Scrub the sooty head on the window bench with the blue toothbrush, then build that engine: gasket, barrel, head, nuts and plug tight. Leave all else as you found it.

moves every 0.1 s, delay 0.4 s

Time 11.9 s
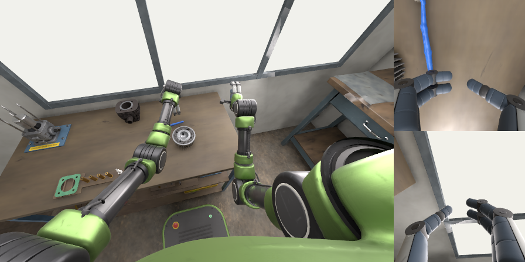C555 R550622409500500600500400500026t500478645i512521646m488521646e550653282 L466664406500600499471501596024t500521630i512480630m488480630e456622305

L496500461501497500500
L497503471501498500500
hold
L499501494
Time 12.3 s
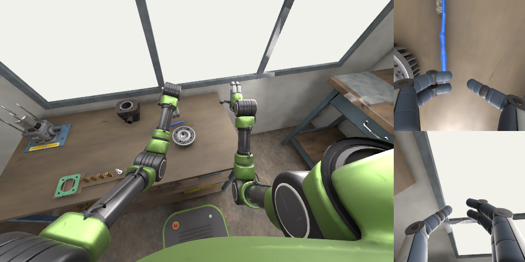C555 R550622409500500600500400500026t500478645i512521646m488521646e550653282 L465661394500600499468501595024t500521630i512480630m488480630e455630297

hold
hold
hold
hold
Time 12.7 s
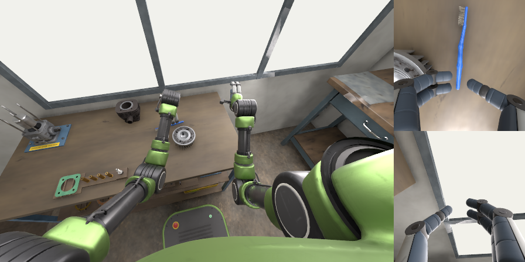C555 R550622409500500600500400500026t500478645i512521646m488521646e550653282 L465662388500600500466500594024t500521630i512480630m488480630e454635291

hold
L500500500
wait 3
L500508500
L500517500
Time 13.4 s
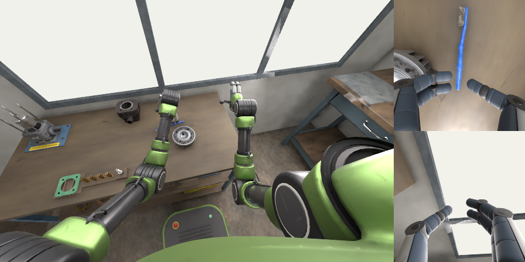C555 R550622409500500600500400500026t500478645i512521646m488521646e550653282 L465662388500600500466500594024t500521630i512480630m488480630e454635291

L500526499
L500528499501500500500
L500525499
L500519499
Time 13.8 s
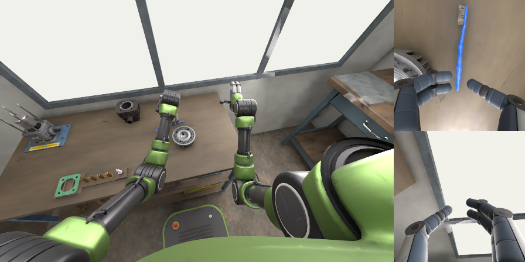C555 R550622409500500600500400500026t500478645i512521646m488521646e550653282 L465665388500600500466500594024t500521630i512480630m488480630e454636291

L499513499
L499509498
hold
hold
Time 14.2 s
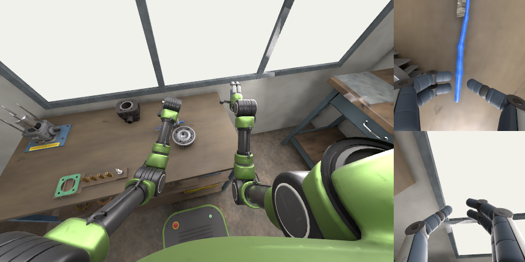C555 R550622409500500600500400500026t500478645i512521646m488521646e550653282 L465674388500600501466500594024t500521630i512480630m488480630e454637288

hold
hold
Lt500495500i500505500m500505500
hold
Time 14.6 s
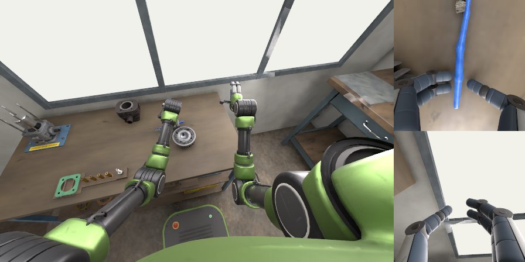C555 R550622409500500600500400500026t500478645i512521646m488521646e550653282 L465676388500600501466500594024t500521629i512480630m488480630e453638288

Lt500495500i500505500m500505500
Lt500496500i500505500m500505500
Lt500496500i500505500m500505500
Lt500496501i500505500m500505500
Lt500501501i500501500m500501500
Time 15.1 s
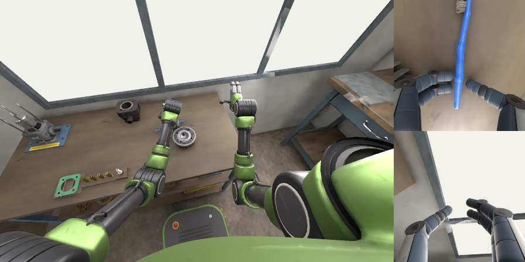C555 R550622409500500600500400500026t500478645i512521646m488521646e550653282 L465676388500600501466499594015t500517629i512485630m488485630e454638288

Lt500499499i500501499m500501499
Lt500497498i500502498m500502498
hold
hold
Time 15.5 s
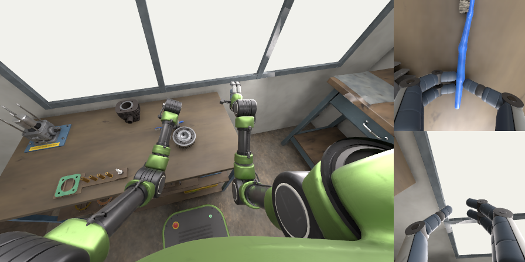C555 R550622409500500600500400500026t500478645i512521646m488521646e550653282 L465676388500600501466499594009t500514630i512488631m488488631e454638288

hold
L500498499t500495497i500504498m500504498
L500496499t500492496i500506498m500506498
L500493499i500506497
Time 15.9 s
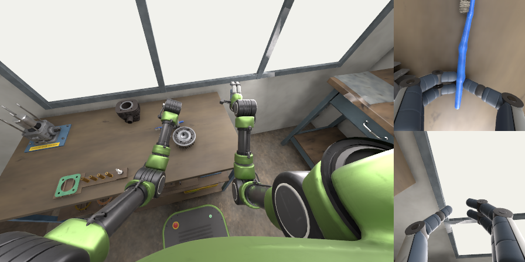C555 R550622409500500600500400500026t500478645i512521646m488521646e550653282 L465676388500600501466499594008t500514629i512488630m488489630e454638288

L499490500
L499488499m500506497
L499486499
L500483499
